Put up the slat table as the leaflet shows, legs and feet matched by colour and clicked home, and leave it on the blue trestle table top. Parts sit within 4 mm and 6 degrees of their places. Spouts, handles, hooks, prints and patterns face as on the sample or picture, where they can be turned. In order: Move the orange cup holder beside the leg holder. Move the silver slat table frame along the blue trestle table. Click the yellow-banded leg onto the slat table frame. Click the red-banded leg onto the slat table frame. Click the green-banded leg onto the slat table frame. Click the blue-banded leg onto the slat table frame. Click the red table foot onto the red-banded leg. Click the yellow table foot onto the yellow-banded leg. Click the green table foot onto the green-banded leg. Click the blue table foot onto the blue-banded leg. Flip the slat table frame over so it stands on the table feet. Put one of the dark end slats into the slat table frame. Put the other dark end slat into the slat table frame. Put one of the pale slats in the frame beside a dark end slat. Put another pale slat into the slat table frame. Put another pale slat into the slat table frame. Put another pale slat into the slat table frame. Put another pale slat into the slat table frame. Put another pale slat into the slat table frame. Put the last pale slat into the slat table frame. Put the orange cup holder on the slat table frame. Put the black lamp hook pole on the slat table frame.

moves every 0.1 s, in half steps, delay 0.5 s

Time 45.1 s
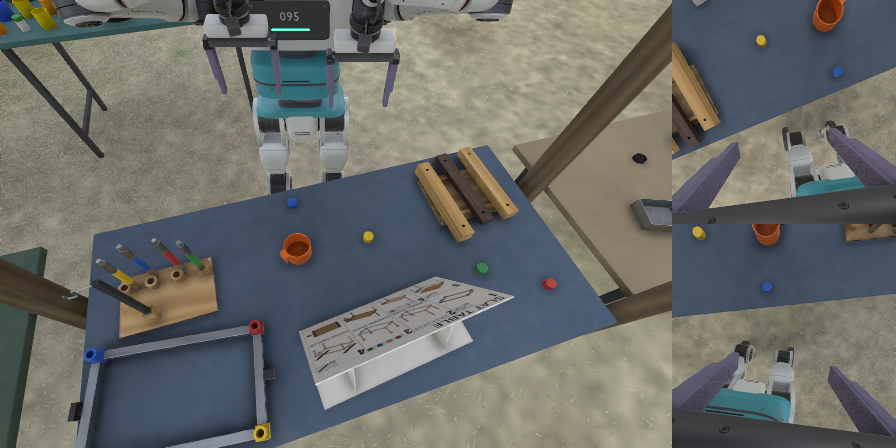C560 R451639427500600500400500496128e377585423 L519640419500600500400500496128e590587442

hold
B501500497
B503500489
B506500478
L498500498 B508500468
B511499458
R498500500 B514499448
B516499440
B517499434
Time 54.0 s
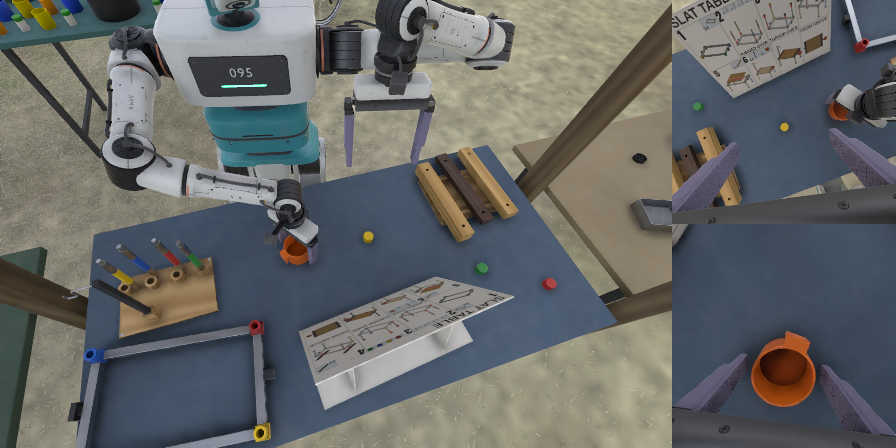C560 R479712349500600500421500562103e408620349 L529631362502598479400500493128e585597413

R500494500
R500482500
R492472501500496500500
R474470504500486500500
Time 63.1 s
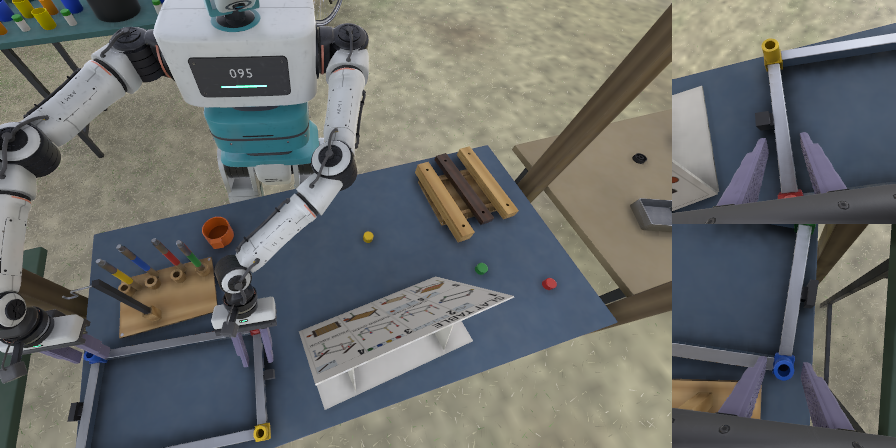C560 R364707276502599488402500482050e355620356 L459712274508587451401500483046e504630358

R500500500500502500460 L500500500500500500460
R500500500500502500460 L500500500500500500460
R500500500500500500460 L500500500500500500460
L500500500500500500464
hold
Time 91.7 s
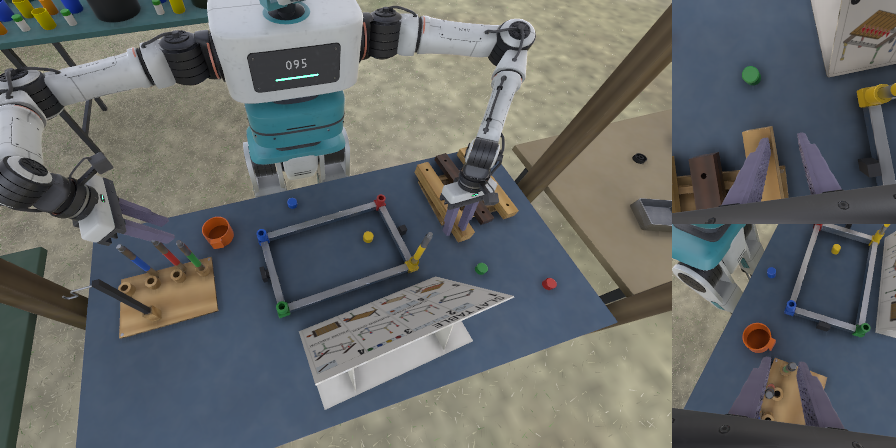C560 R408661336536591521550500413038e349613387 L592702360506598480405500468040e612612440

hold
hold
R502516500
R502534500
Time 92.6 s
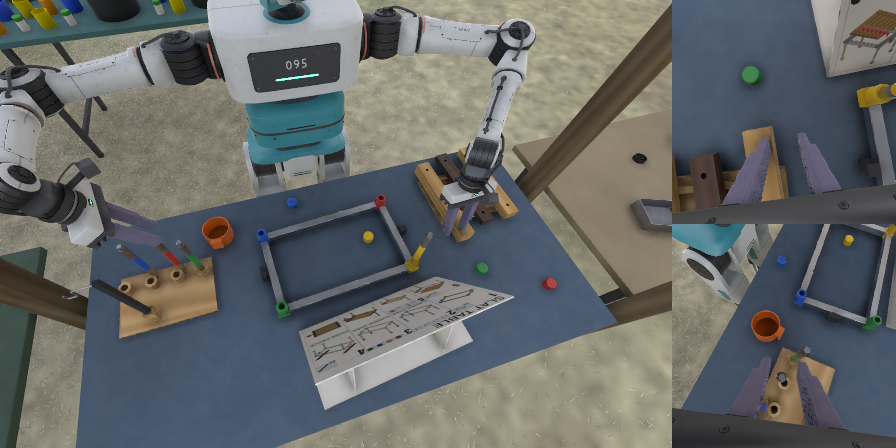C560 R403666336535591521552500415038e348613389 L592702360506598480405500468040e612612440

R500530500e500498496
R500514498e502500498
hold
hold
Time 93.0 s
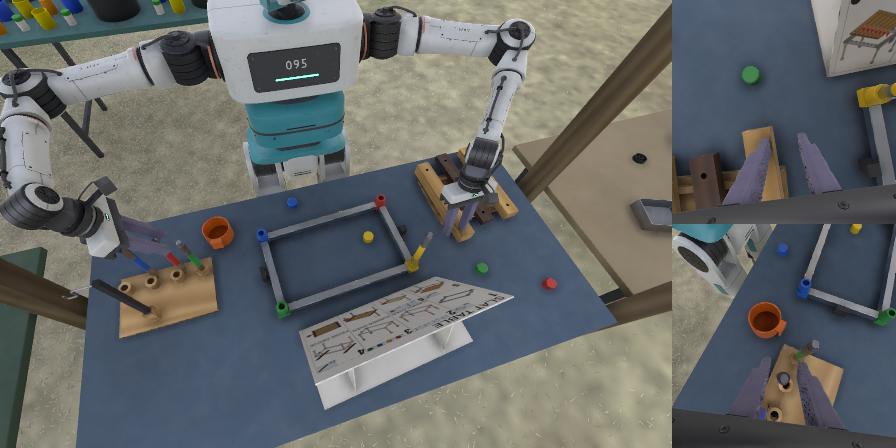C560 R403679336535591521552500415038e348615390 L592702360506598480405500468040e612612440

hold
R500498500500500500462
hold
R500500500
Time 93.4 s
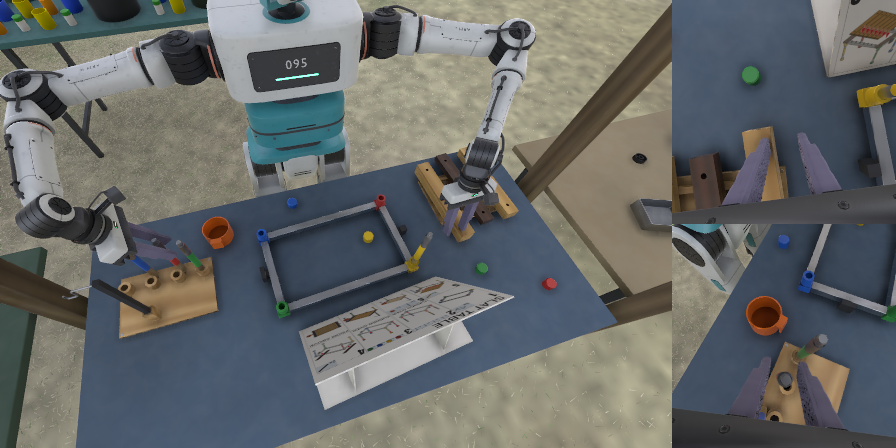C560 R403684336535591521553500415038e348615389 L592702360506598480405500468040e612612440

hold
hold
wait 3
R500498500
R500488500
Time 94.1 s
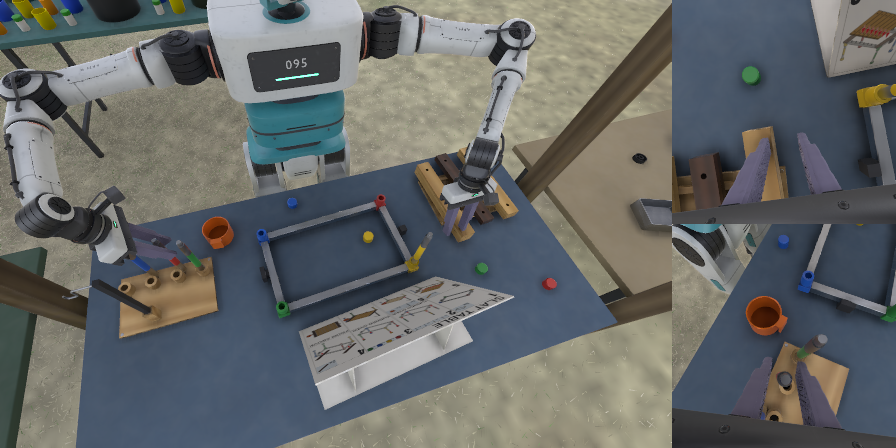C560 R403684336535591521553500415023e348615389 L592702360506598480405500468040e612612440

R500476500
R500464500
R502450502
R506432503500502500500
R515422511
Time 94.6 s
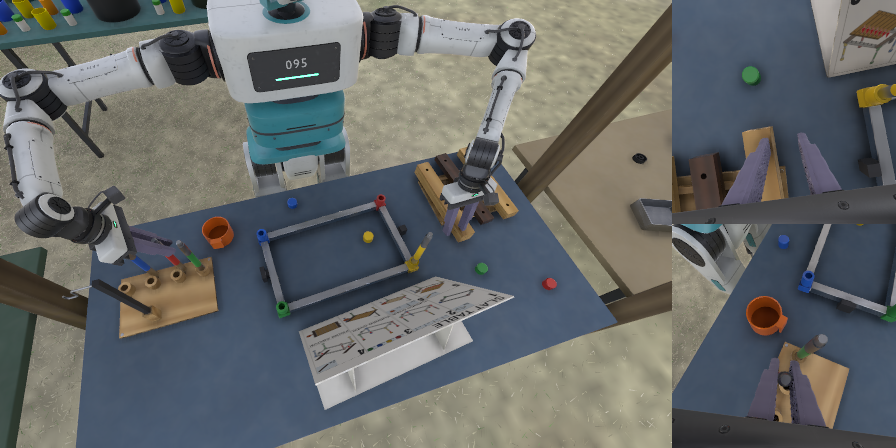C560 R402684336535591521553500415015e348615389 L592702360506598480405500468040e612612440

R534426525502504500500
R554438539502504500500
R571464552502504500500
R584488557502504500500
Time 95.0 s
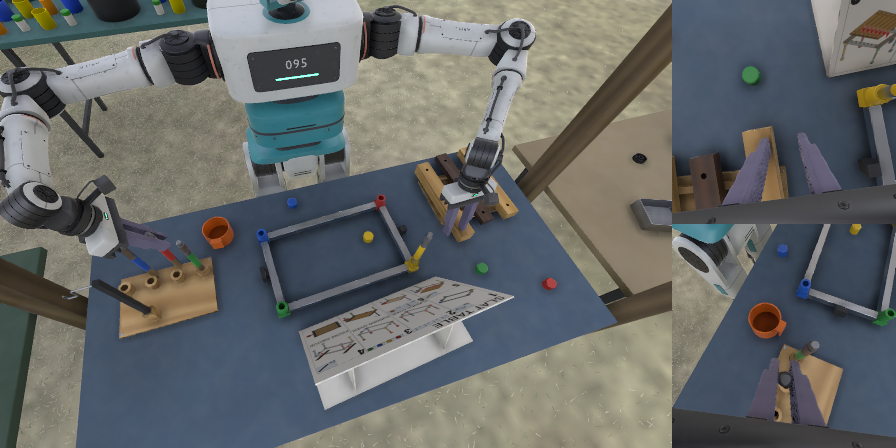C560 R403675336535591521552500415015e348614390 L592702360506598480405500468040e612612440

R591500554500504498500
R597504549500506498500e512492477 Le498500500
R599506545502506498500e519490466
R600506539502504498500e526490453
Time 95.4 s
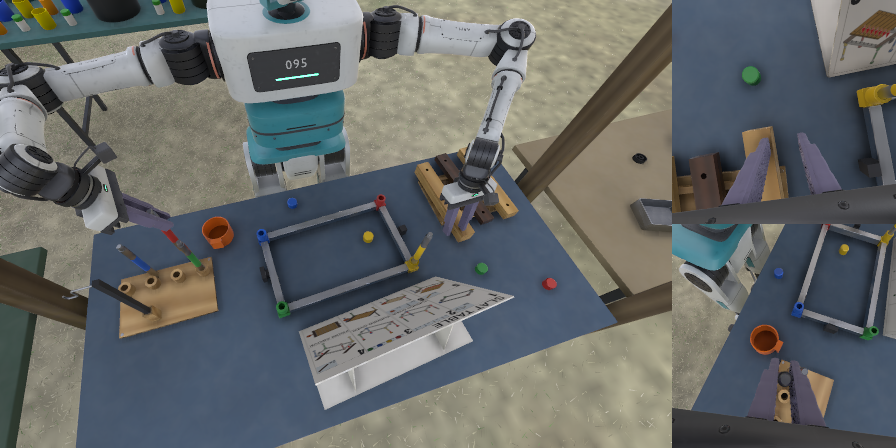C560 R412660342535592520550500413015e348613390 L592702360506598480405500468040e612612440

R602508537500504498500
R604506537500506500500
R604506535
R603506533500504498500e566488430
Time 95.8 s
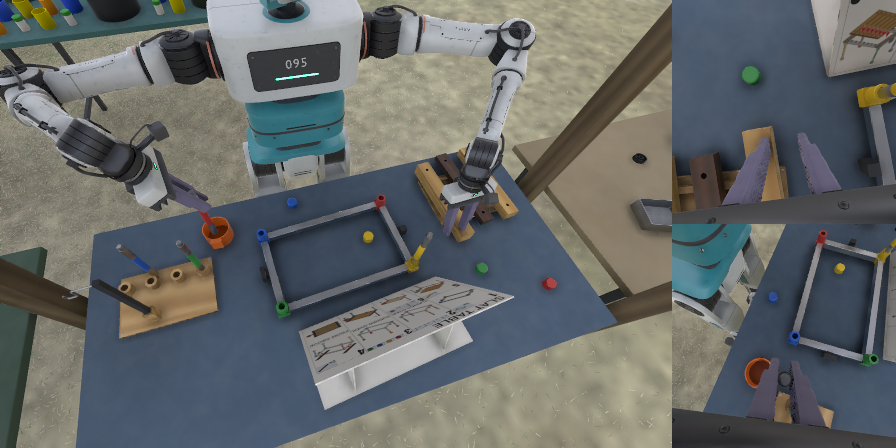C560 R432660354535592518546500411015e349612388 L592702360506598481405500468040e612612440

R601506533500506498500e574486433
R601504533500506498500e582482436
R603506533500506498500e593482439
R605506530500506498500e601484444
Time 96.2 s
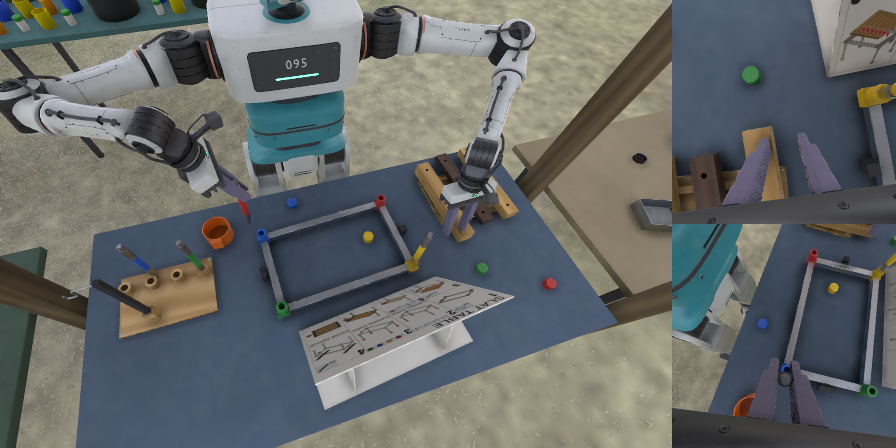C560 R454661362536592517543500410015e357610375 L592702360506598481405500468040e612612440

R605504530e606488452
R603506529500504498500e611484464
R603506529500506498500
R605504528500506498500
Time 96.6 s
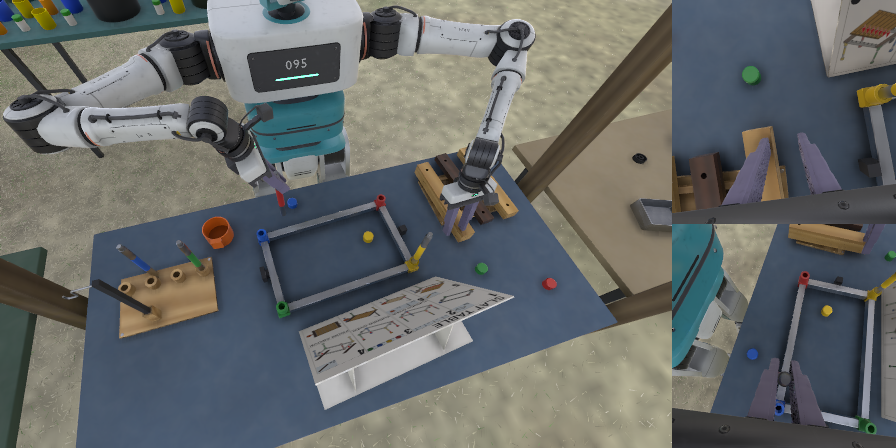C560 R476662369537592516540500408015e374606360 L592702360507598481405500468040e612612440

R605506528500506498500
R603506529500506498500
R603506529500506498500e609492510
R603508529e608494518
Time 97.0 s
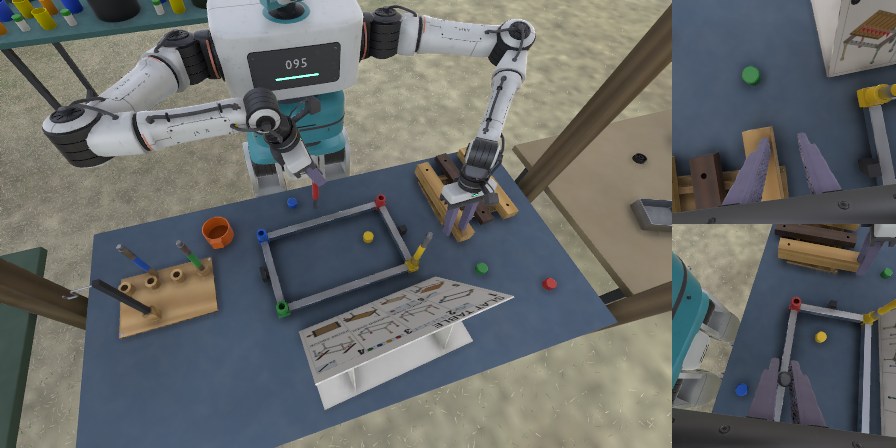C560 R499664376537592515537500407015e397603349 L592702360507598481405500468040e612612440

R599510527500504498500e599498523
R591510524500506498500
R568512516
R545514510
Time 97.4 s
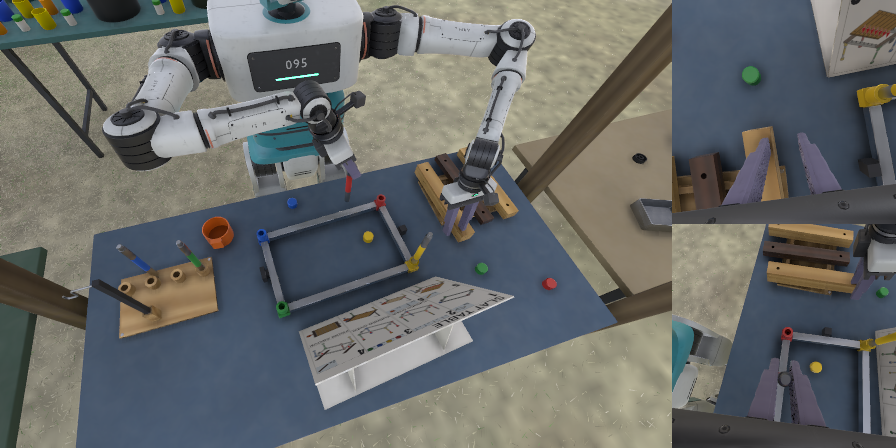C560 R521665383538591514533500406015e422601346 L592702360507598481405500468040e612612440

R522510502500502498500
hold
hold
hold
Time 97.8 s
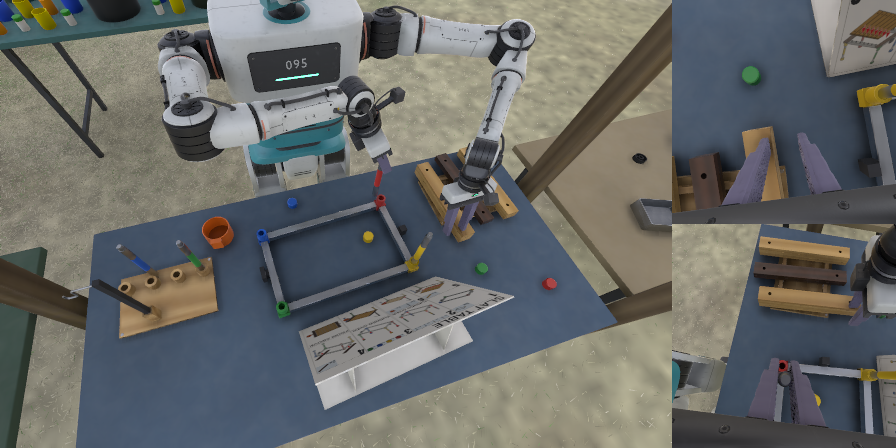C560 R541667389538591513530501405015e444601351 L592702360506598480405500468040e612612440

R502508500
R502518500
R500522500
R500518498
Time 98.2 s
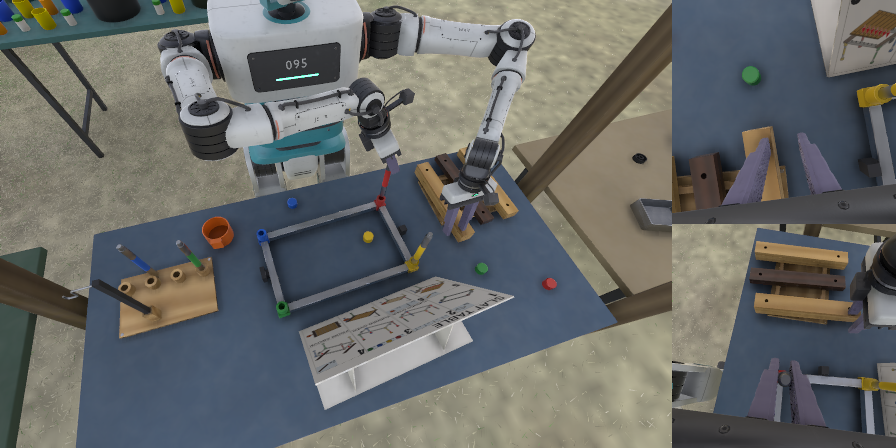C560 R545669390539591512529500404015e450602353 L592702360506598480405500468040e612612440

R500512498
hold
hold
R498502496
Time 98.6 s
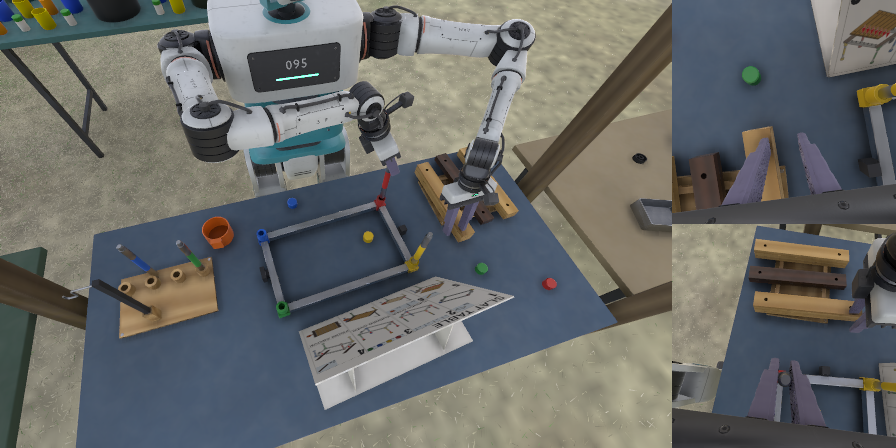C560 R546671390539591512529500404015e450603353 L592702360506598480405500468040e612612440

R496494496
R498494496
R500498498
R500506500
R500514500
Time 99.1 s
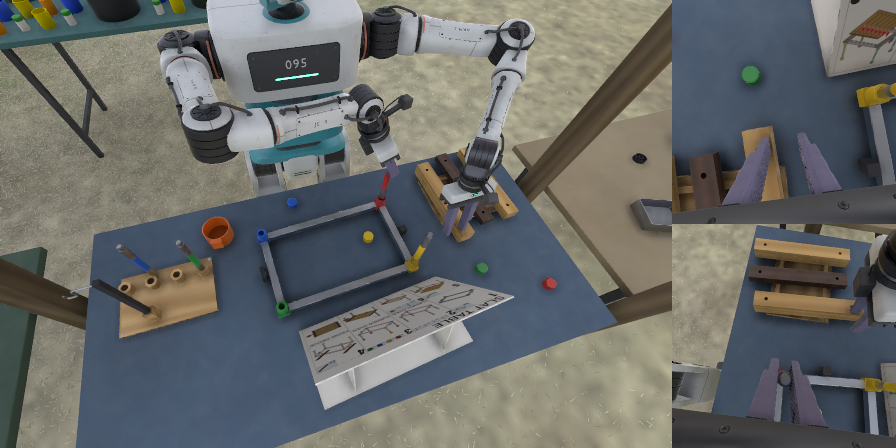C560 R546672390540591512529500404015e450604353 L592702360506598480405500468040e612612440

hold
hold
hold
R500520500
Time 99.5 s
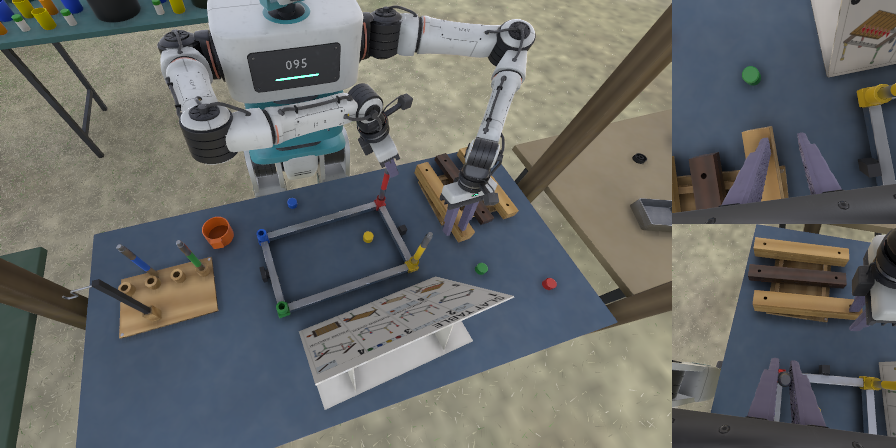C560 R545672390539591512529500404015e450604353 L592702360506598480405500468040e612612440

R500536498498500502500
R500536498
R500526500
R500526500e504506502
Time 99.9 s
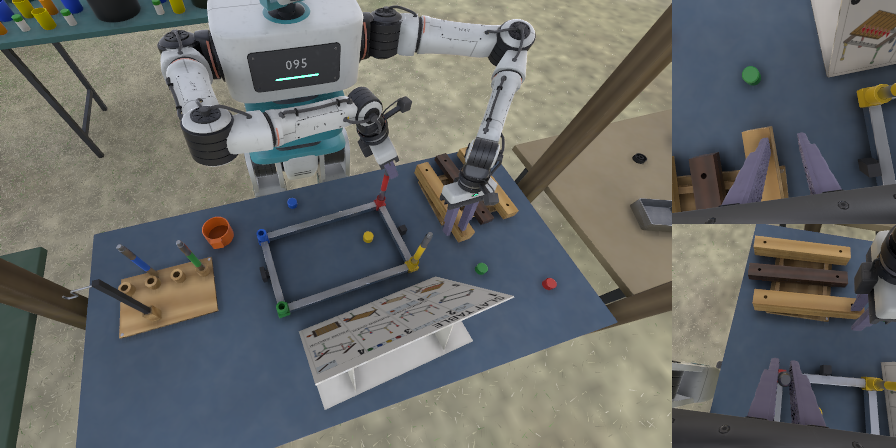C560 R545673390539591512529500404015e450605352 L592702360506598480405500468040e612612440

R500534498e502512500
R498536498e502514500
R498536498e502514500
hold
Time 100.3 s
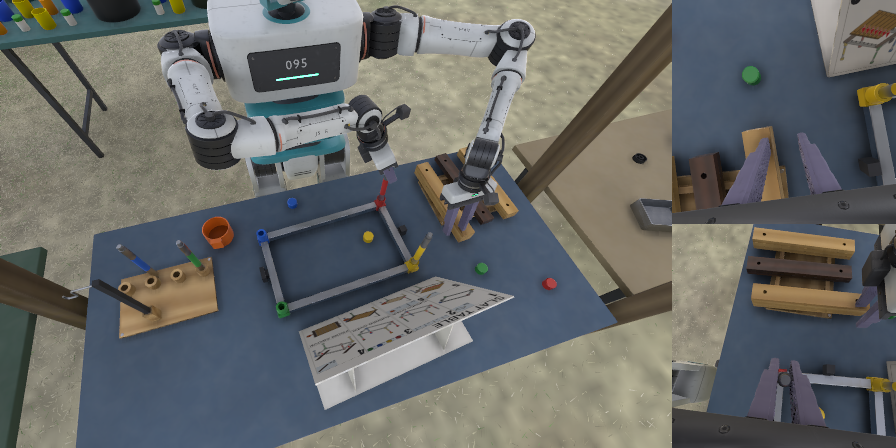C560 R545678390539591512529500404015e450608353 L592702360506598480405500468040e612612440

hold
R498518498
R498504498500500502523
R498500498
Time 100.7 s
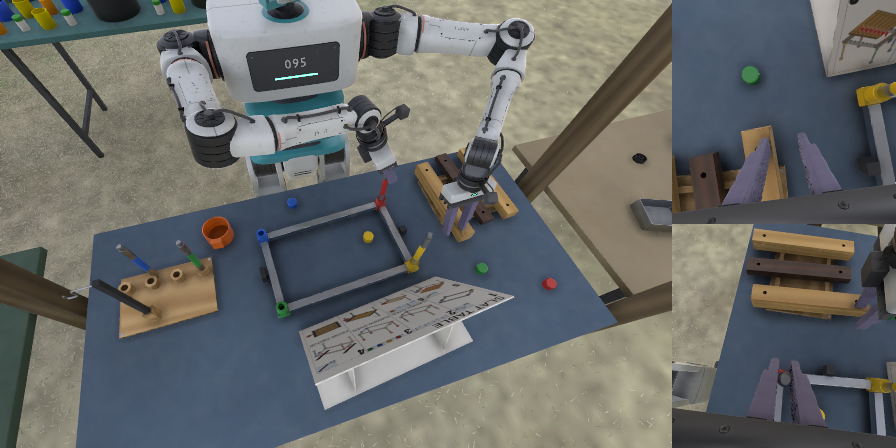C560 R545678390540591512529500404015e450607353 L592702360507598480405500468040e612612440

hold
hold
hold
hold
R500498500
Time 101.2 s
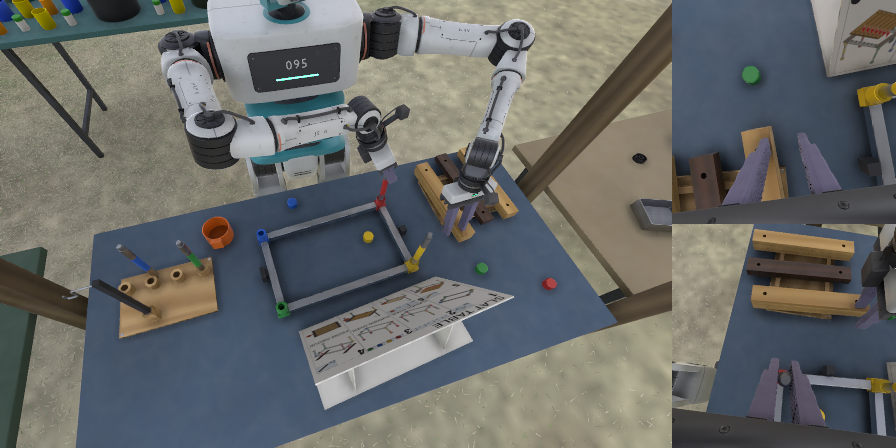C560 R545678390540591512529500404015e450607352 L592702360506598480405500468040e612612441

R500488500
R500476500
R500460500
R500448500
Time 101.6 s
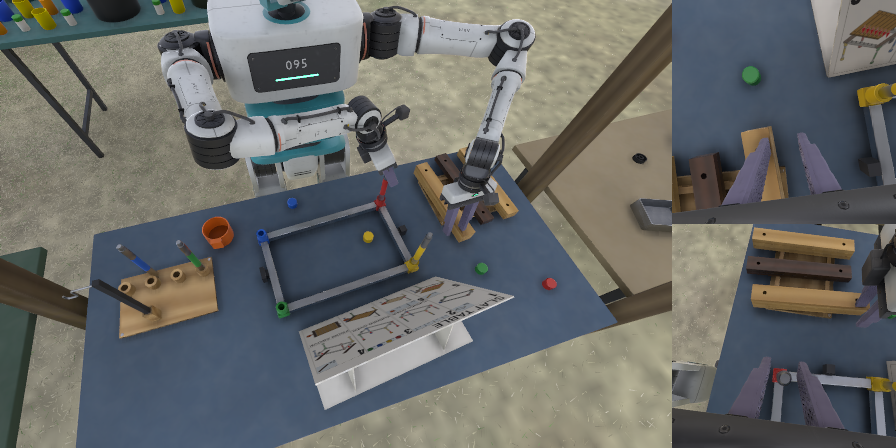C560 R545678390539591512529500404038e450607352 L592702360506598480405500468040e612612441

R500436500e501464506
R498432498500502500500e494460505
R473446486498512502500
R443466473499522506500
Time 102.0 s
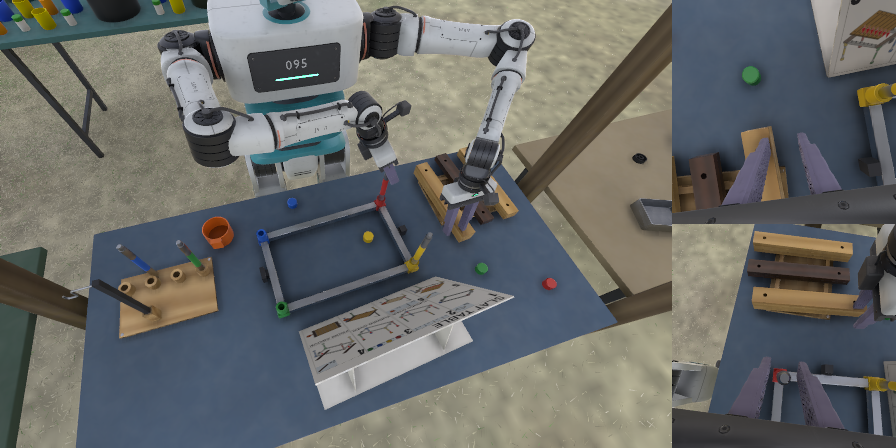C560 R545675390539591512529500404038e450606353 L592702360506598480405500468040e612612441

R422480461499528508500
R408492456499532510500
R399500455501534510500e417476488
R397504453501534510500e413478492
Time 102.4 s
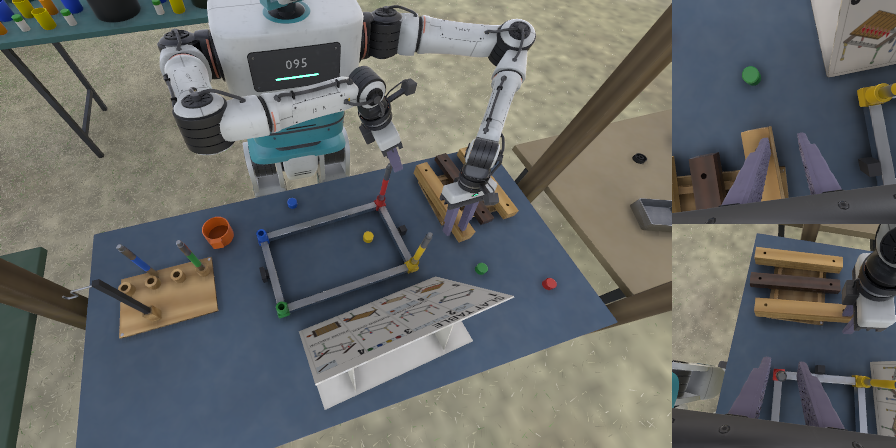C560 R544661389539591511527500404038e449599353 L592702360506598480405500468040e612612440

R399506453501534510500e415484496
R399506453501534512500e418490500
R397506453501534512500e416494504
R397506455503534510500e415496510
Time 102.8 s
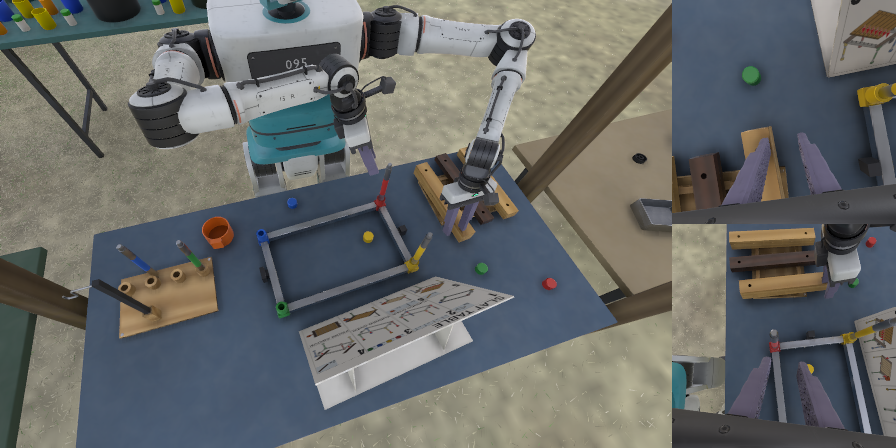C560 R526657381535594502505500400038e436593350 L593702360506598480405500468040e612612440

R399506455503534510500
R399504455503534512500
R399504455505534510500
R397504455505534510500
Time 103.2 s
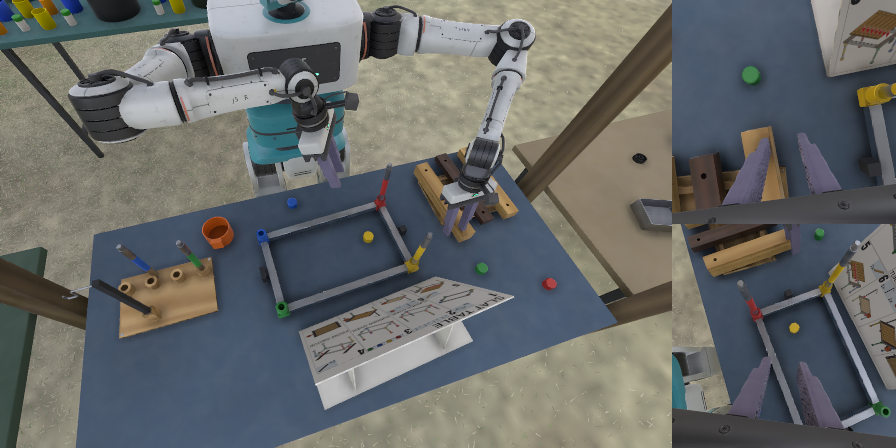C560 R504658371528596494479500402038e417589349 L592702360506598480405500468040e612612441

R398506457505534510500e421510533
R400504457505534510500e425510537
R400504457507534509500e429516539
R400504457507534507500e432520542
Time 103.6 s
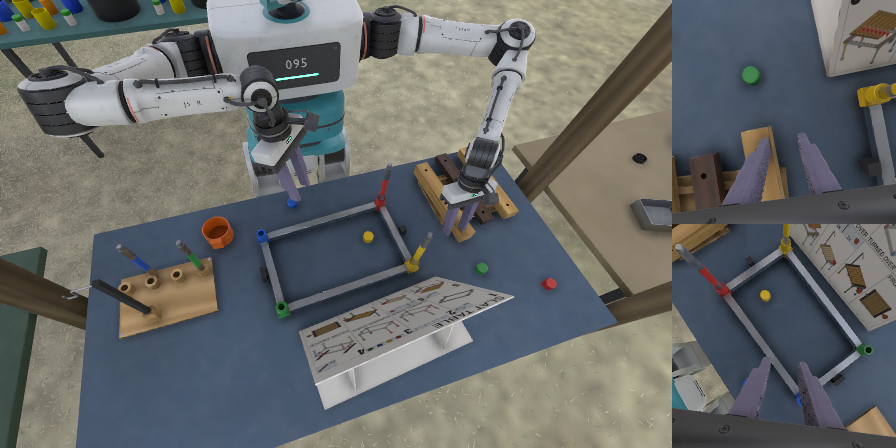C560 R482659361520598490455500411038e397589352 L592702360506598480405500468040e612612441

R400504459507534507500e440518544
R400504459507534507500
R402504457507534507500
R402506457507534507500
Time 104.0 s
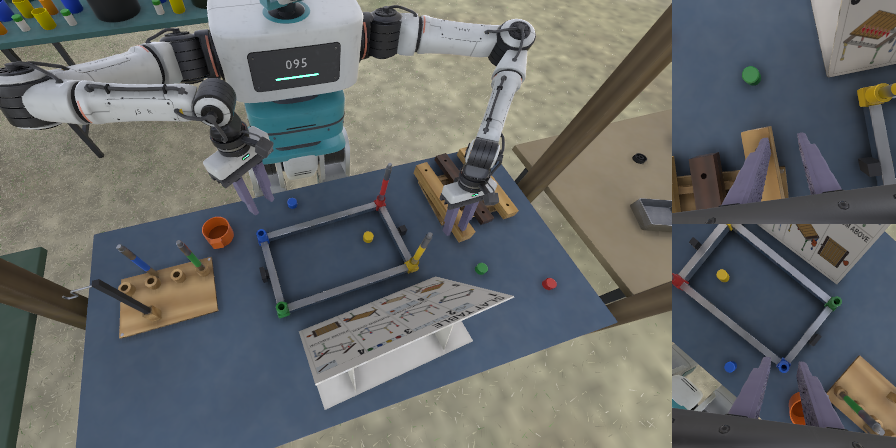C560 R459660351512599490433501426038e378592360 L592702360506598480405500468040e612612440

R406508460507532505500
R414510466507530505500
R435514474505522506500
R460516484502516504500
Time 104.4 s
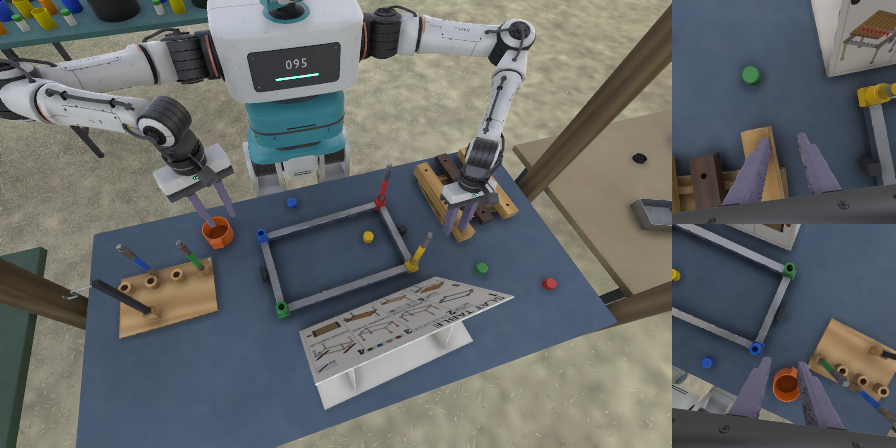C560 R437660342505600494416501445038e364597370 L592702360506598480405500468040e612612441

R481510492502508502500
hold
hold
hold
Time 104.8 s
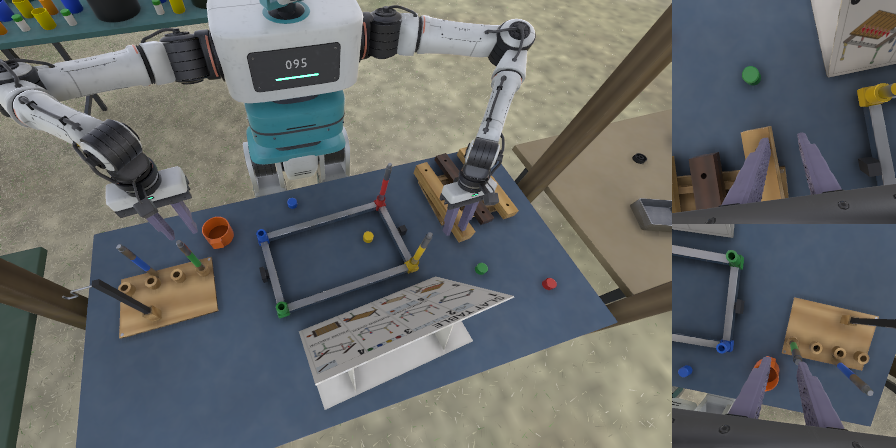C560 R417662334501600499406501467038e356603377 L592702360506598480405500468040e612612441

hold
hold
R502516500
R502534498
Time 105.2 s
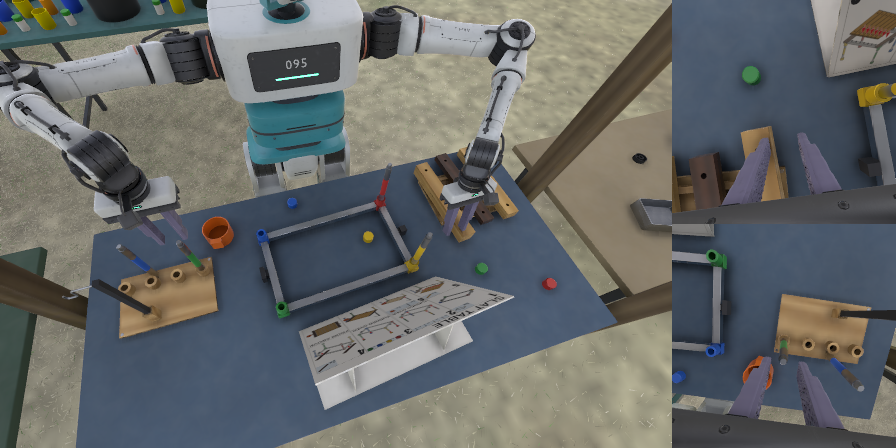C560 R414664333500600501404500471038e355604379 L592702360506598480405500468040e612612440

R500552498
R500560500e500506500
R500562500e496508502
R500556498
R500544500
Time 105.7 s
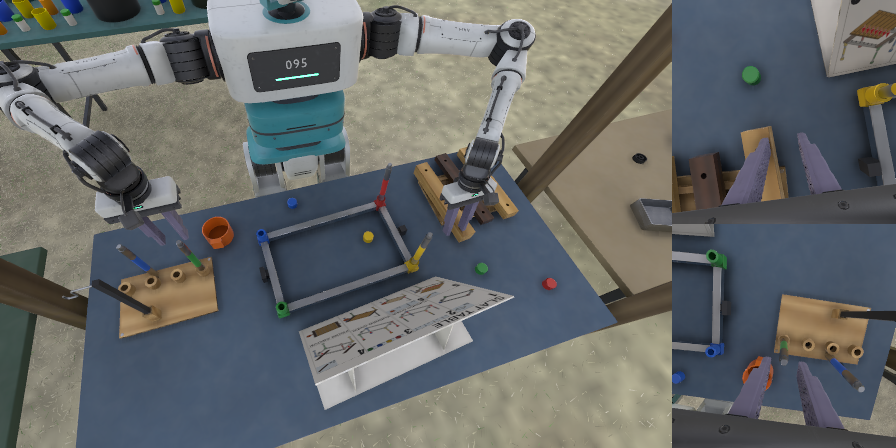C560 R414665333500600500404500471038e355604379 L592702360506598480405500468040e612612440

R500528500
R502514500
hold
hold
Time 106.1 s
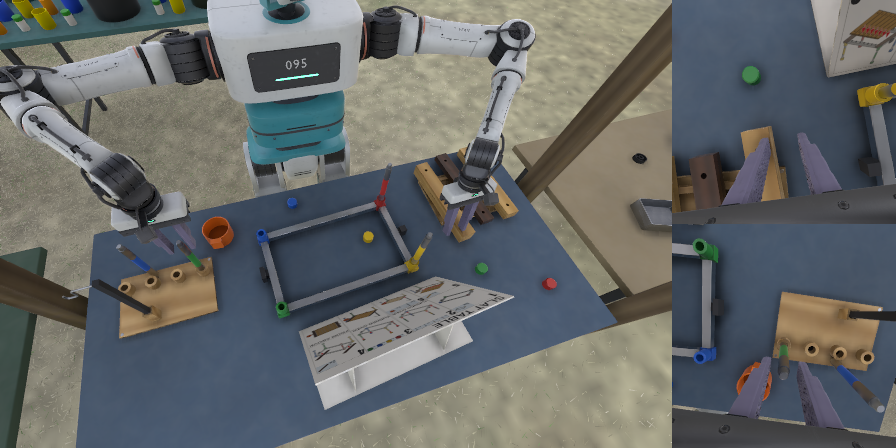C560 R414678333500600500404500471038e355606378 L592702360506598480405500468040e612612440

hold
R500500500500500500462
hold
hold
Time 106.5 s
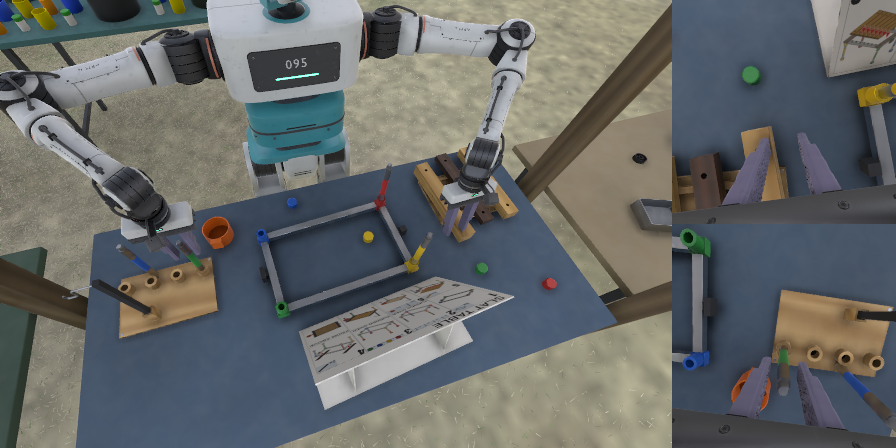C560 R414685333500600500404500471038e355608378 L593702360506598480405500468040e612612440

hold
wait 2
R500494500
R500482500
R500468500
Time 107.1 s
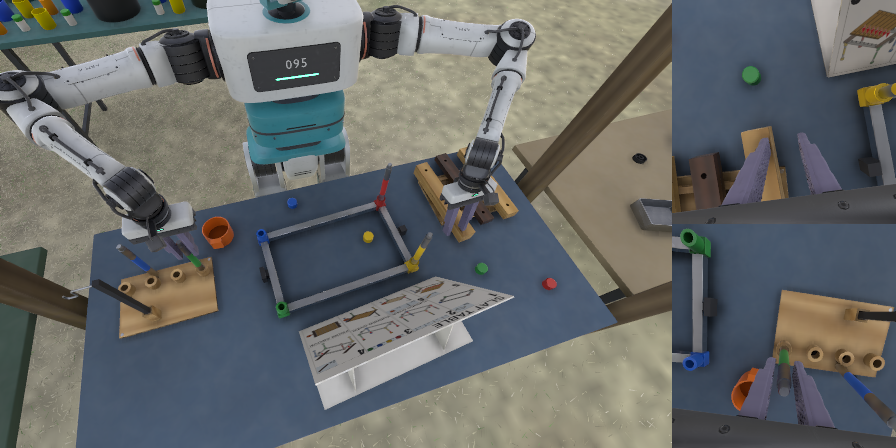C560 R414685333500600500404500471016e355608378 L592702360506598480405500468040e612612440

R500458500
R512454495
R531460485
R554468473
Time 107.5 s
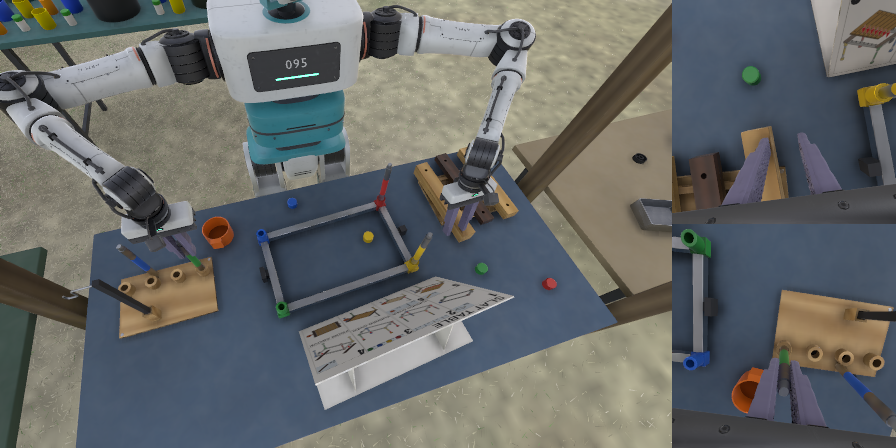C560 R414684333500600500404500471015e355608378 L592702360506598480405500468040e612612440

R577476461e559468440
R588484456
R592488453
R592490455
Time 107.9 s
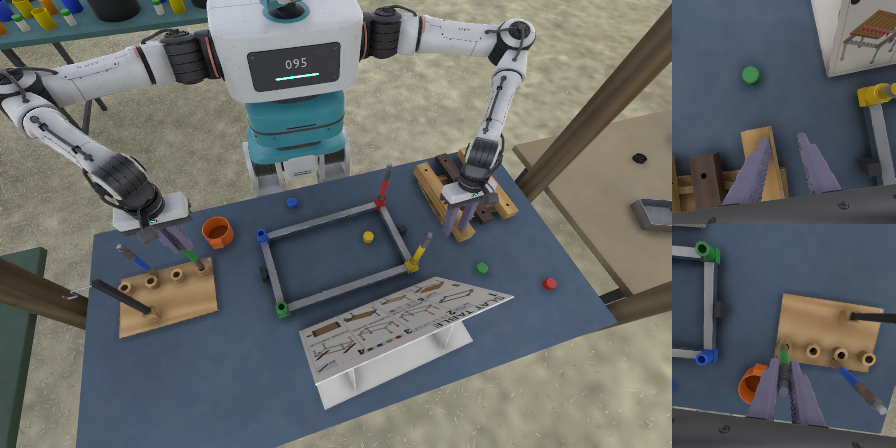C560 R416675332500600500404500471015e355606378 L592702360506598480405500468040e612612440

R592492455
R592492455
R592494453e589490464
R590496456
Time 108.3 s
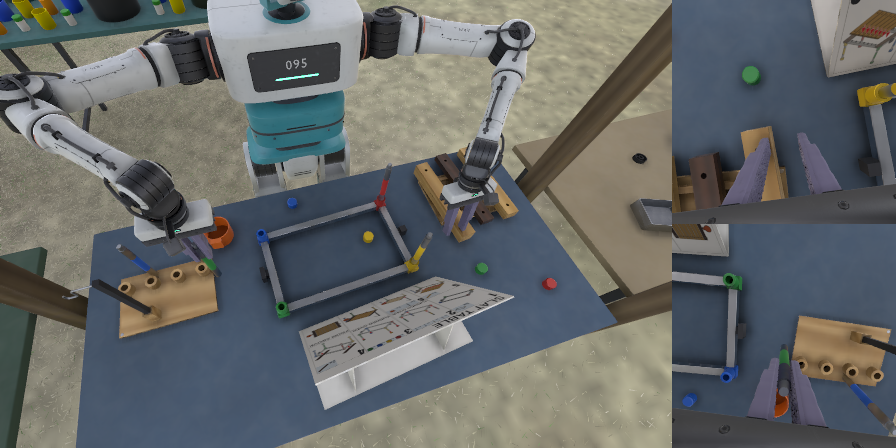C560 R433670323499600501404500471015e368601365 L592702360506598481405500468040e612612440

R585496458
R569502465
R546508476
R527508485
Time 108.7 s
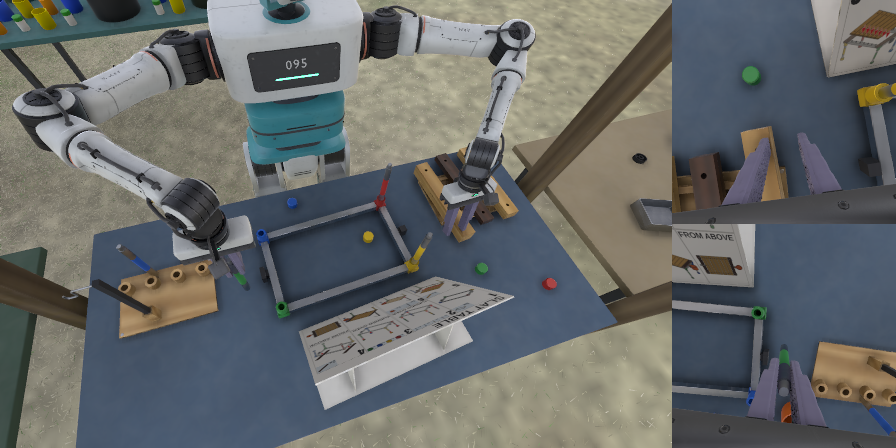C560 R453668313500600501404500471015e387599353 L592702360506598481405500468040e612612440

hold
R502500498
hold
hold
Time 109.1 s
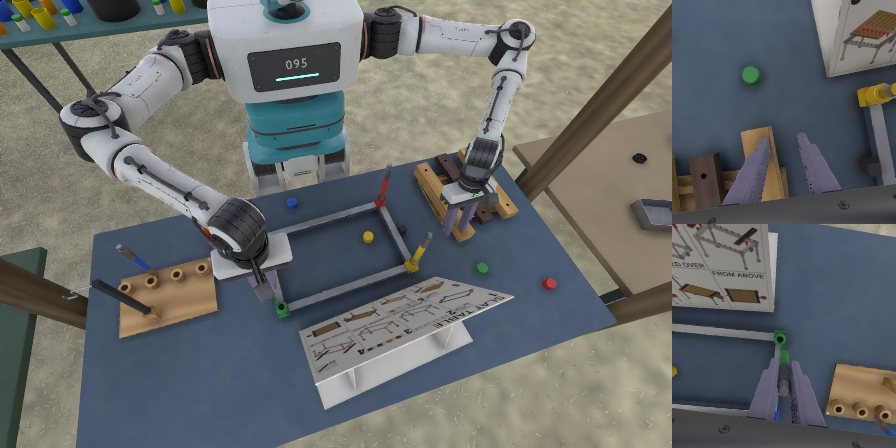C560 R470668305499600501404500471015e407598348 L592702360506598480405500468040e612612440

R498510500
R498518502
R500522502
R500520500
R500512500
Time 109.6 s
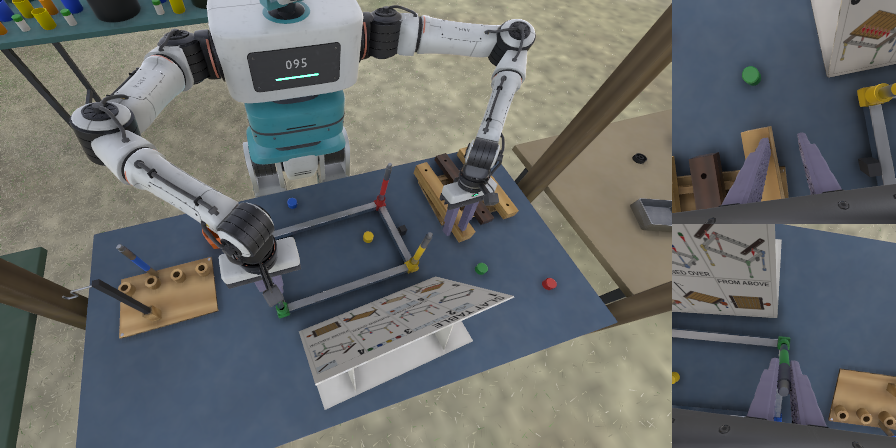C560 R472669304500600500404500471015e411599347 L592702360506598480405500468040e612612440

R500504500
hold
hold
R500518500
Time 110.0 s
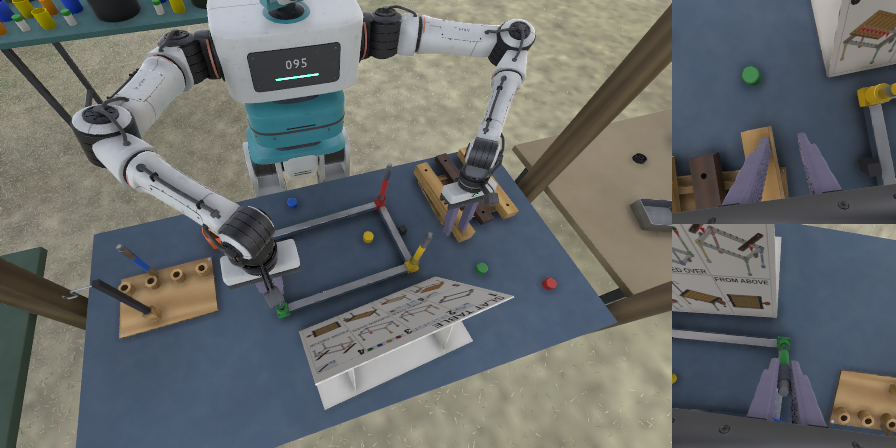C560 R472672304500600500404500471015e410601347 L592702360506598480405500468040e612612440

R500536500e502512498
R500536500e502512498
R500526500e502510498
R500528500e502510498
R500536500
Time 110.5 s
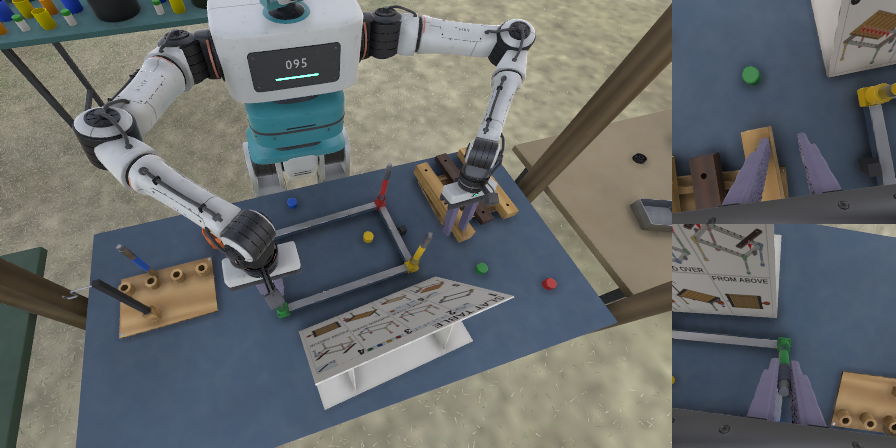C560 R472674304500600500404500471015e410602347 L592702360506598480405500468040e612612440

hold
R500536500
hold
hold
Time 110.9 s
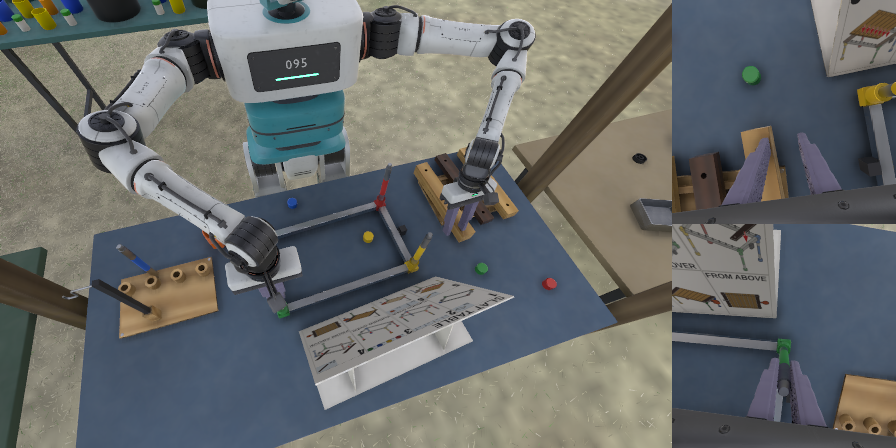C560 R472679304500600500404500471015e411604346 L592702360506598480405500468040e612612440

R500518500
R500502500500500500523
R500500500
R500498500
